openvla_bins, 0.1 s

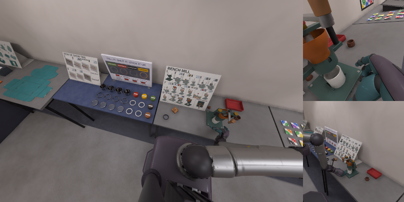R 573 224 869, 0 -33 94, 100 0 0, 71, tips 15 -12 123, 15 105 124, 6 44 76, -10 40 66, -22 39 59. Base. Camera 1718, 0 -52 -85

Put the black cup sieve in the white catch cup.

124 127 128 128 128 128 175 128 134 129 128 121 129 128 128 128 128 128 128 128 128 128 128 128 128
